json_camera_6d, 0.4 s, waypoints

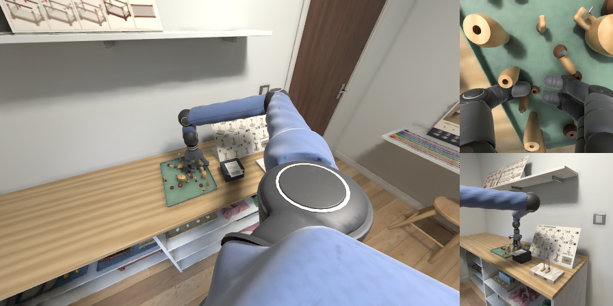R -209 109 979, 0 76 65, -100 6 -7, 18, tips 0 -21 158, 15 20 160, -15 20 160. Base. Head -56 40. Camera 724, 0 -76 -65
{"arm": {"position": [-0.209, 0.109, 0.979], "rotation": [0.095, 0.645, -0.758, -0.995, 0.062, -0.072], "gripper": 0.018, "thumb": [0.000, -0.021, 0.158], "index": [0.015, 0.020, 0.160], "middle": [-0.015, 0.020, 0.160]}, "base": [0.000, 0.000, 0.000], "head": [-0.981, 0.695]}

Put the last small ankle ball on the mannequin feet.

{"arm": {"position": [-0.208, 0.110, 0.979], "rotation": [0.095, 0.645, -0.758, -0.995, 0.060, -0.074], "gripper": 0.012, "thumb": [0.000, -0.016, 0.158], "index": [0.015, 0.015, 0.160], "middle": [-0.015, 0.015, 0.160]}, "base": [0.000, 0.000, 0.000], "head": [-0.978, 0.695]}
